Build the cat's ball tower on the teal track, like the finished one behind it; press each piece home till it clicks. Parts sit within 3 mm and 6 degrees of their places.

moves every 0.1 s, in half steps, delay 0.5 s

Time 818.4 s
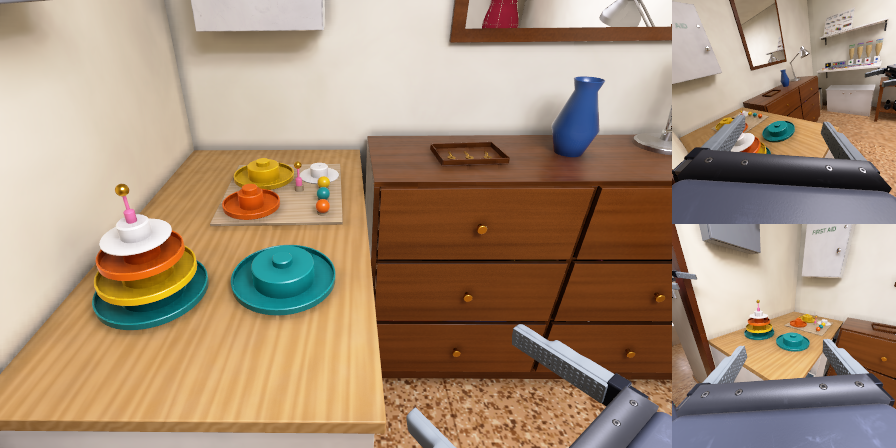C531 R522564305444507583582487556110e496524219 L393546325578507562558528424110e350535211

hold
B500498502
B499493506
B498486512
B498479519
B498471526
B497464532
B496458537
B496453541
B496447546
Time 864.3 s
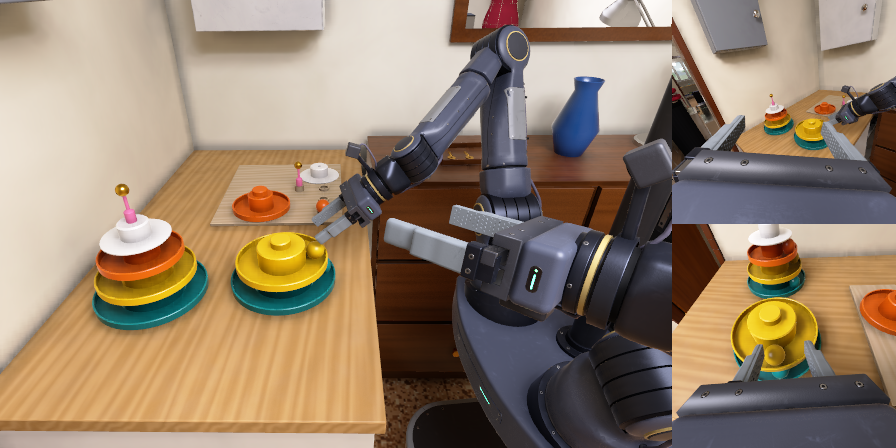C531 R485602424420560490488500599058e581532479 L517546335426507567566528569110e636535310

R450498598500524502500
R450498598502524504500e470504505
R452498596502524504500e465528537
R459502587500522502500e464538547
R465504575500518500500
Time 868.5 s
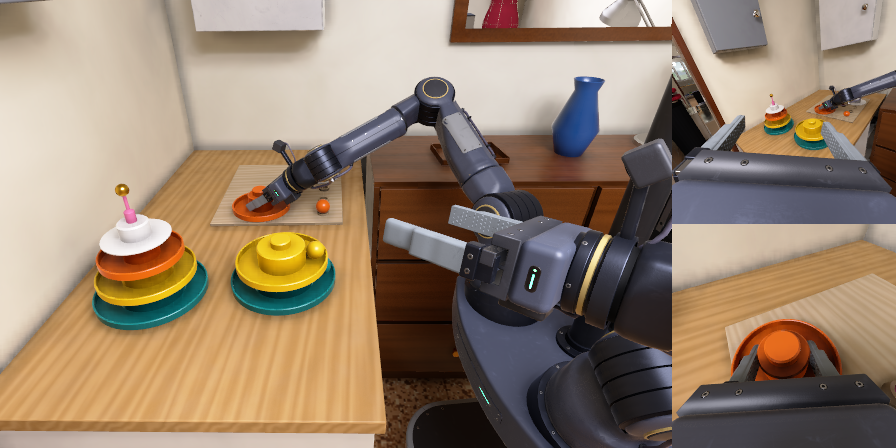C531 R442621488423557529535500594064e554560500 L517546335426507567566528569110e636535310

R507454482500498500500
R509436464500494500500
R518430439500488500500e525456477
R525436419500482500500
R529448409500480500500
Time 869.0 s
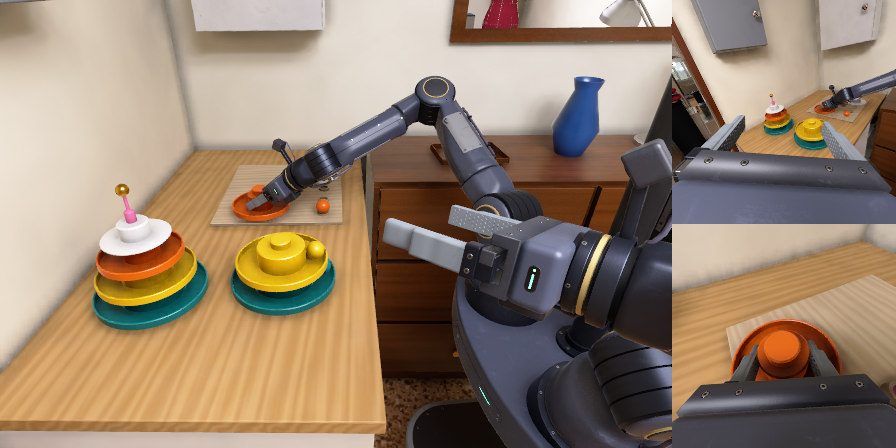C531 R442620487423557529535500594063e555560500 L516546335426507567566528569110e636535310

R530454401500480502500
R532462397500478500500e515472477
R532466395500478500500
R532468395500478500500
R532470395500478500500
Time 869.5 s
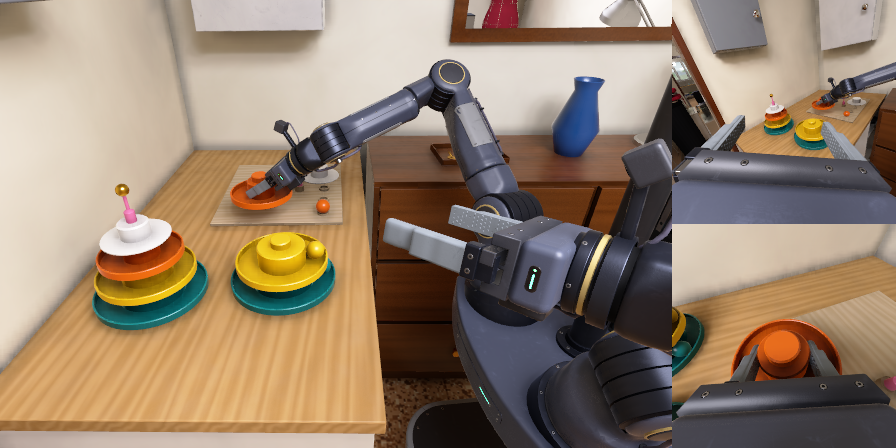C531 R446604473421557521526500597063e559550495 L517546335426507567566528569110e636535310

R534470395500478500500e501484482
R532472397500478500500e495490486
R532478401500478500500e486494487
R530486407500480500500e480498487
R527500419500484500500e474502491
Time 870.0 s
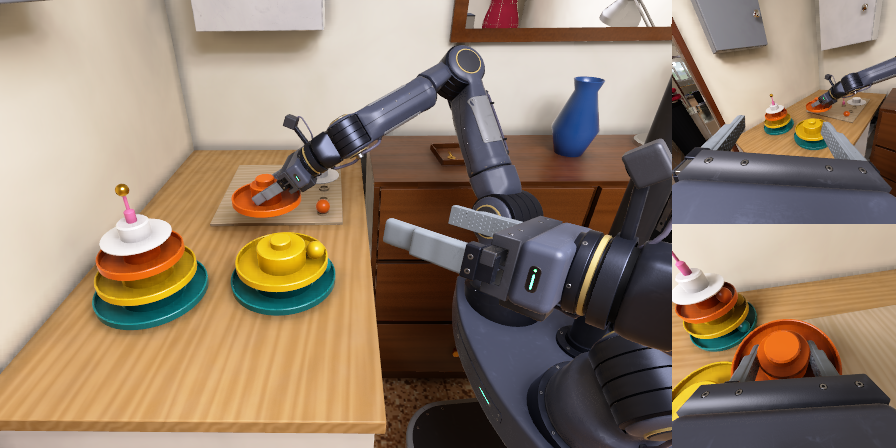C531 R453596449418557508509500600063e563542488 L517546335426507567566528569110e636535310

R523512431500486500500
R514520458
R507522482498496500500
R502514496
hold
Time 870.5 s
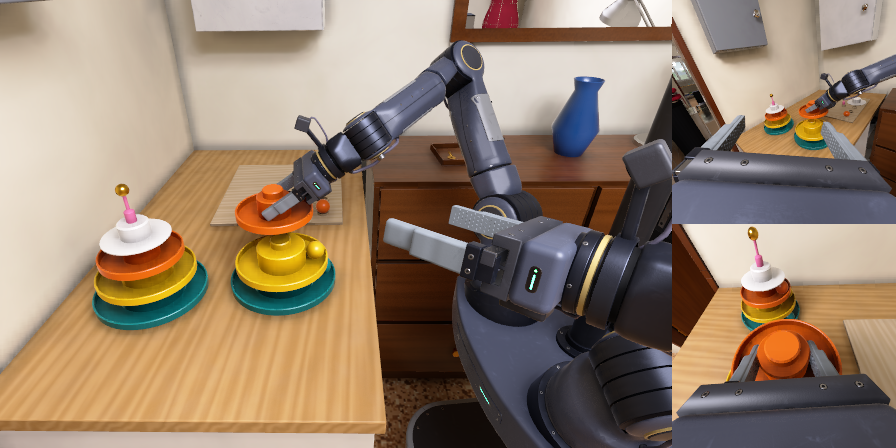C531 R461590423418557492490499600063e561539483 L517546335426507567566528570110e636535310

hold
hold
hold
hold
R502498502
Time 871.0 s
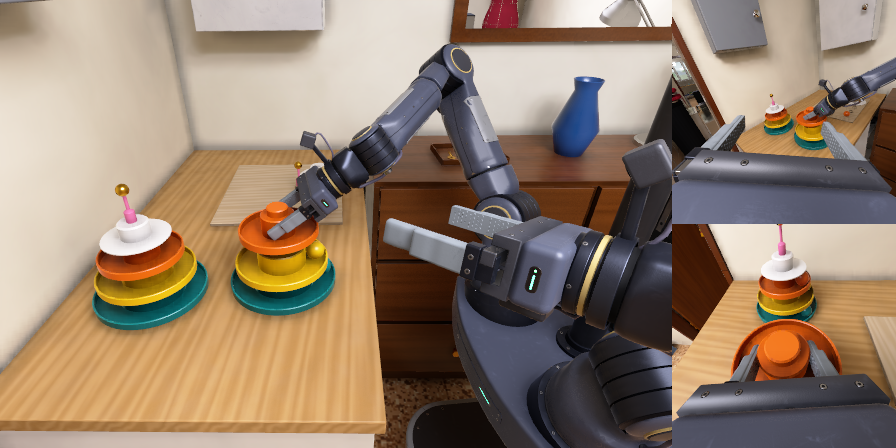C531 R464595413419557486483500599063e556540483 L517546335426507567566528570110e636535310

hold
R502500502
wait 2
R500508500
R500516500
R500524500
R502526500
R502530500
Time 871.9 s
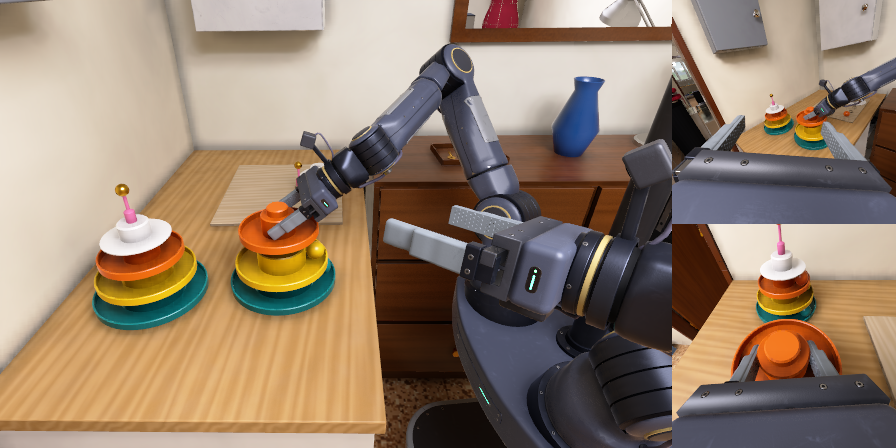C531 R464595413419557486483500599063e556540483 L517546335426507567566528569110e636535310

R502532502500500498500
R500530500
R502536502502500494500
hold
R500536502
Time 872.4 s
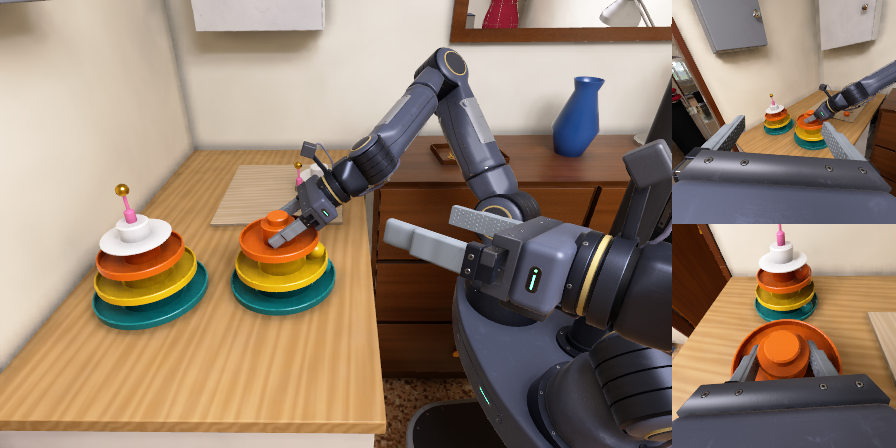C531 R465600413419557486483500599063e553542483 L517546335426507567566528569110e636535310

hold
hold
R500524502500500494500
R500510502500500496500e498506504
R500498502
R500488500500500498500
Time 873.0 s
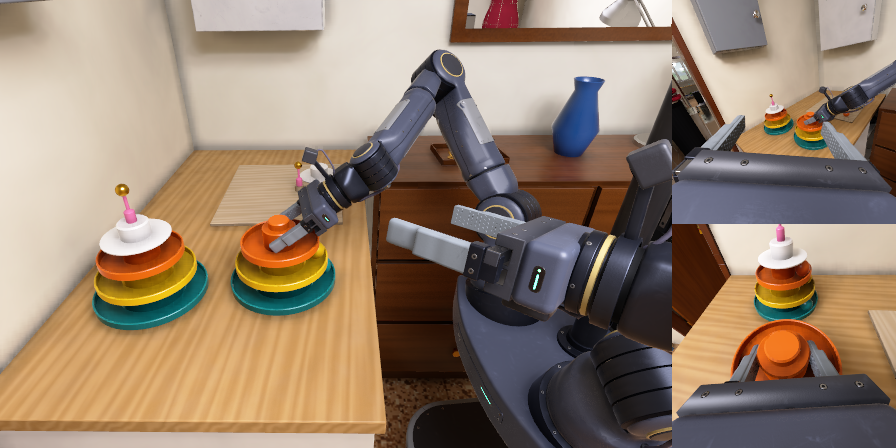C531 R464602413418556486483500599063e551543484 L517546335426507567566528569110e636535310

R500484500
hold
hold
hold
hold
R504500500
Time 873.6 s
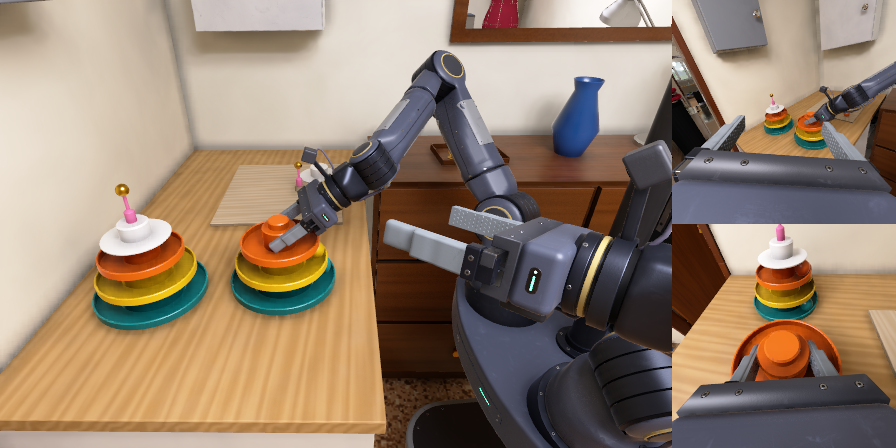C531 R464601413419557486483500599063e552543484 L516546335426507567566528570110e636535310

R502504500
R502506500
R502506500
hold
hold
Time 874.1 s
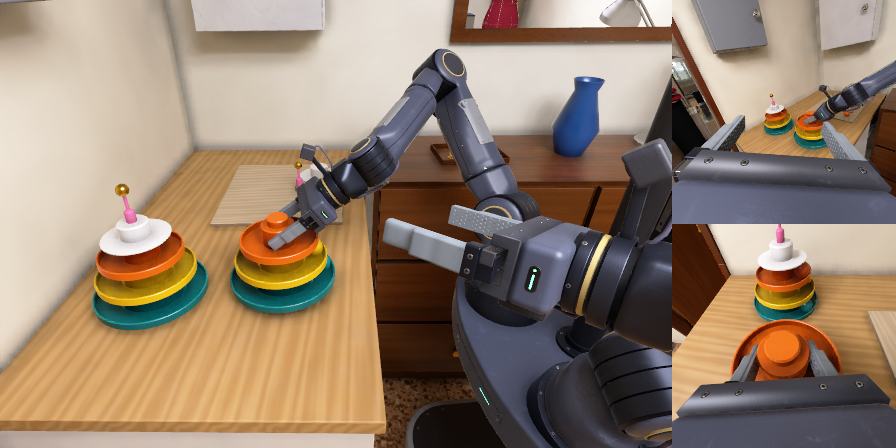C531 R464600413419557486483500599063e553543484 L516546335426507567566528569110e636535310

hold
R502502500500500498515
hold
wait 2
R502502500
hold
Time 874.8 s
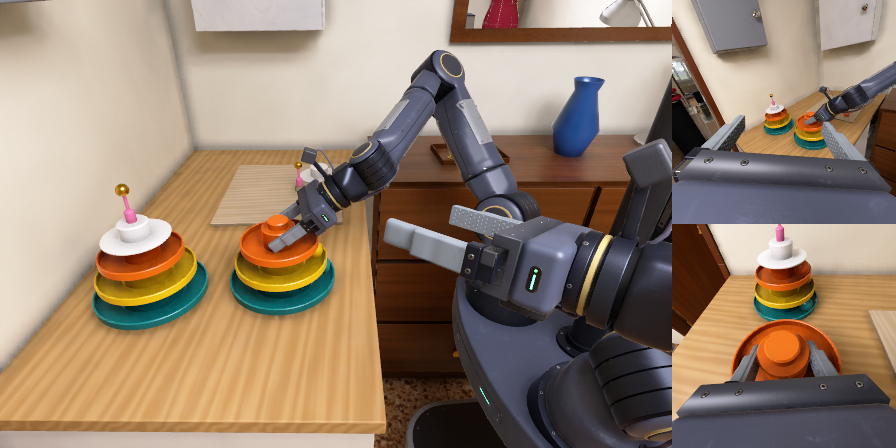C531 R464602413418556486483500599063e552543484 L517546335426507567566528569110e636535310

R506494500
R514486503
R532474511500502500500
R549460524500504500500e591452483
R557458534500508500500e603458486
R552470544500512498500e575492515
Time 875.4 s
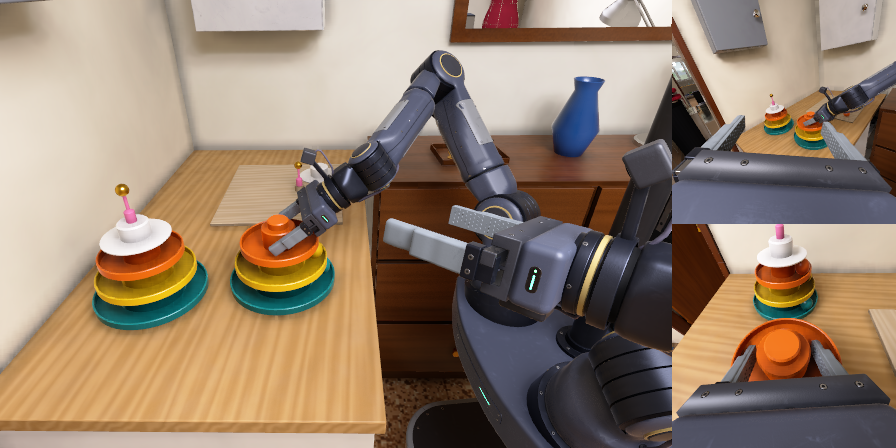C531 R464602413419557486483500599078e552544484 L517546335426507567566528569110e636535310

R546480554500514498500e540536558
R541486574500520498500e527558577
R542494600500528498500
R540504612500532498500
R542512618498536498500
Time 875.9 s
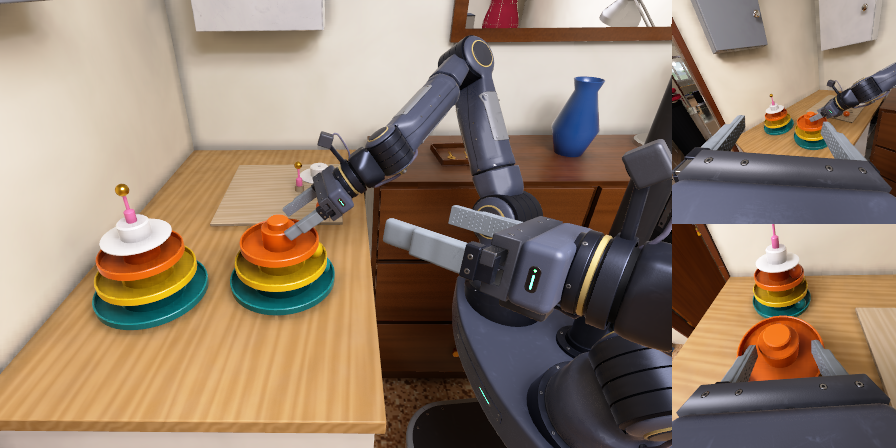C531 R473595418418557489486500599078e568535481 L517546335426507567566528569110e636535310

R540514614500536498500
R542518618500536496500
R538520609500532496500e561540524
R536518601500530498500
R527514575500524498500
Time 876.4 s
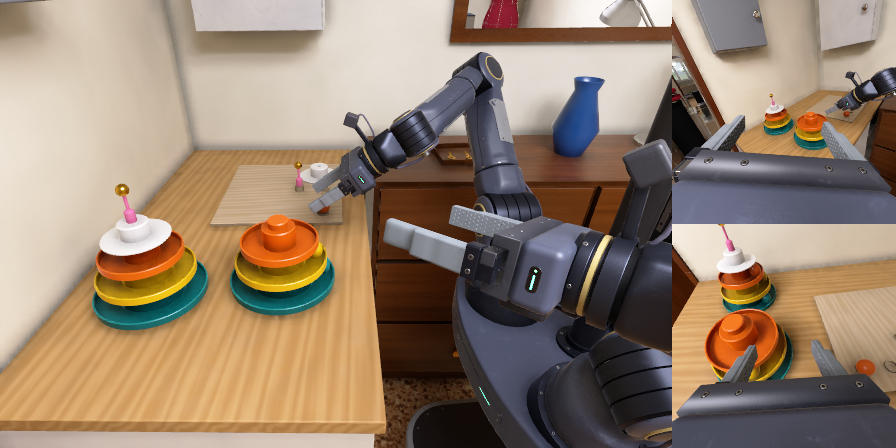C531 R485593439419559505506500600078e579548497 L517546335426507567566528569110e636535310

R520510551500518498500e522524511
R509506526e504520510
hold
hold
hold
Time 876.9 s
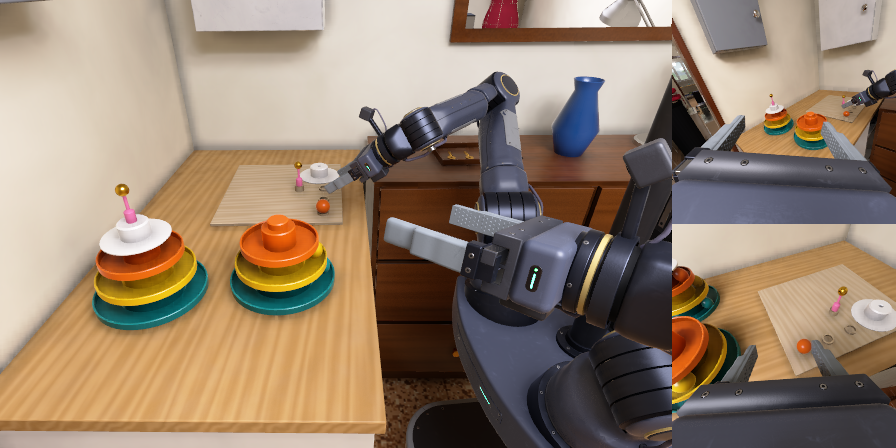C531 R494597465425560526532500595078e594560505 L517546335426507567566528569110e636535310

hold
hold
hold
R500498498
hold
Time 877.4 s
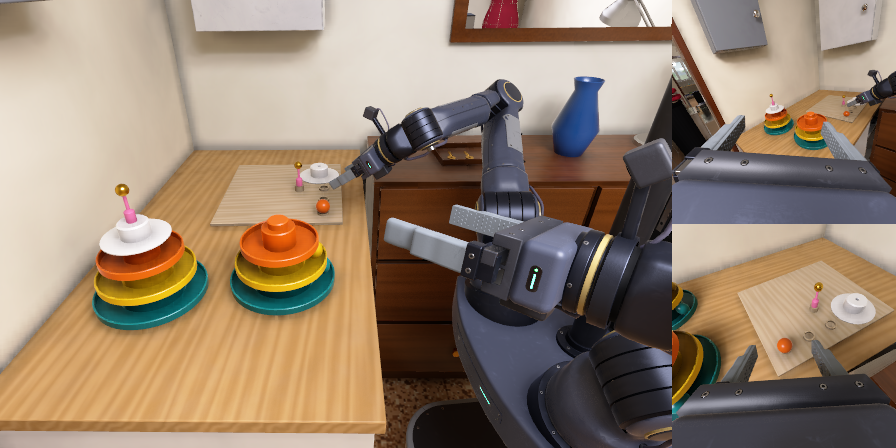C531 R497599474428561533542500591078e597564507 L517546335426507567566528569110e636535310

hold
R500502500500500500472
R494510502
R488522504
R478540507
R472556511
R467560513
R467560513
R467554513
R471546513
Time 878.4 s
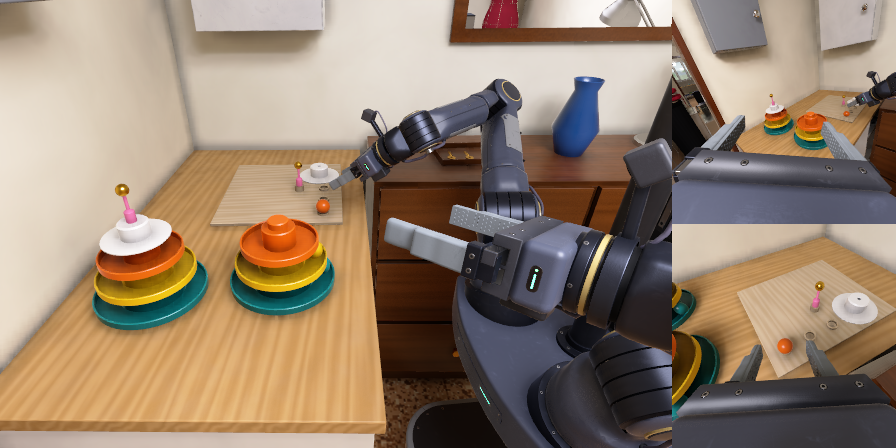C531 R496601474428561533542500591055e596563507 L517546335426507567566528569110e636535310

R478534511
R484524507
R490512504
hold
hold
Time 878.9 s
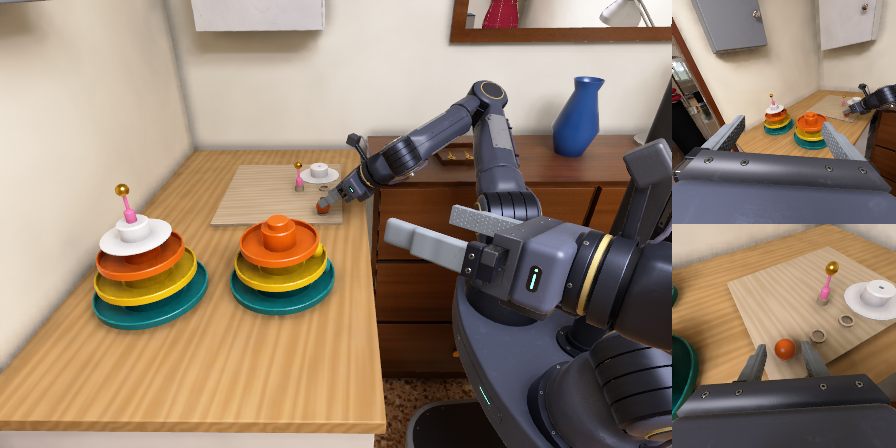C531 R488616478428561533542500591050e587565509 L517546335426507567566528570110e636535310

hold
hold
R502498498500502500481
hold
R500498500500500500500
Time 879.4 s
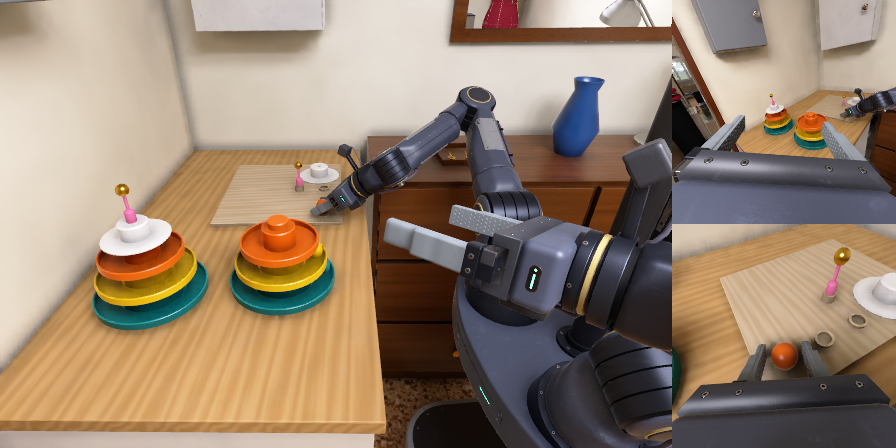C531 R483622480428561533542500591050e583568511 L517546335426507567566528569110e636535310

hold
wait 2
R500498498
R500488498
R500472494500498500500
R499448478500494500500
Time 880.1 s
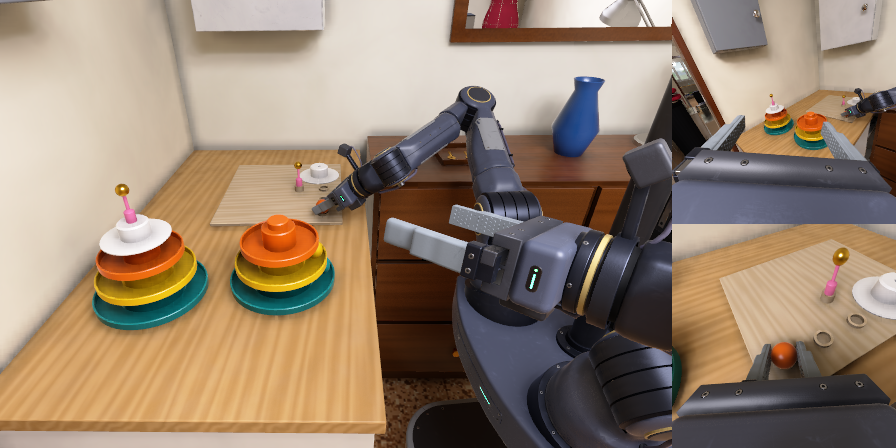C531 R484621480428561533542500591035e582568511 L517546335426507567566528569110e636535310

R498432454500488500500
R493428426500480502500e489470482
R490436406500474502500e475476485
R490448394500470502500e463478483
R490454386500470500500
R490460382500468500500
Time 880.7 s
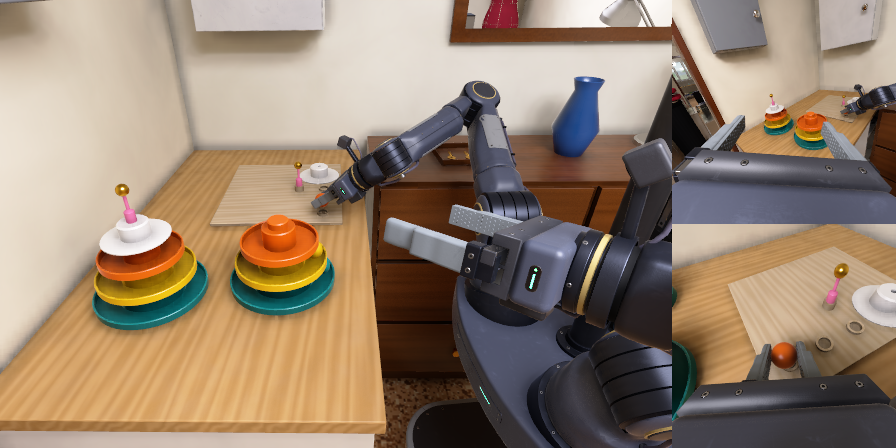C531 R483614476427561531539500592035e584565509 L517546335426507567566528569110e636535310

R490464382500468502500
R490468386500468502500
R492472392500470500500
R492476398500472500500
R493484410500476500500
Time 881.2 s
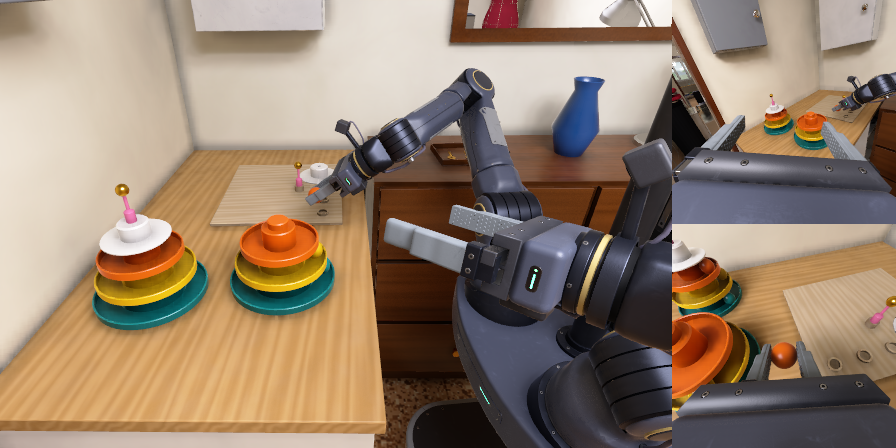C531 R481601453422561515519500598035e577557504 L517546335426507567566528570110e636535310

R496494438498482500500
R499504464498488500500
R500506488
hold
hold
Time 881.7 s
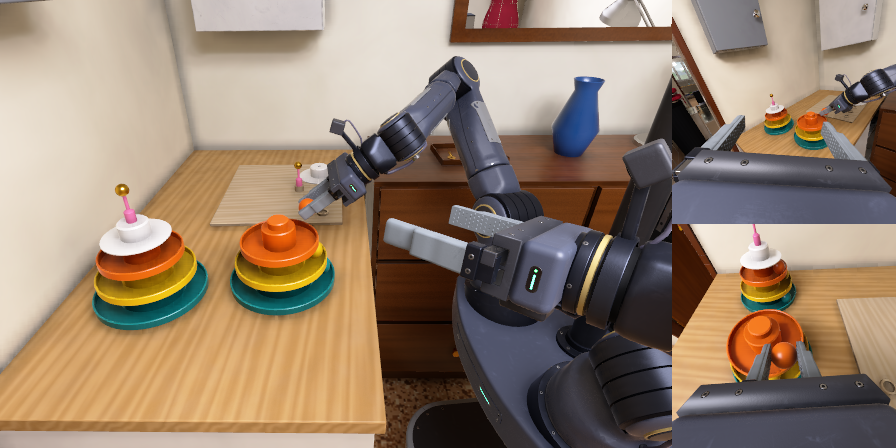C531 R478592422421560492490499599035e564548495 L517546335426507567566528570110e636535310

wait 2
R502510500
R502520502
R500528502
R500532502
R500530502
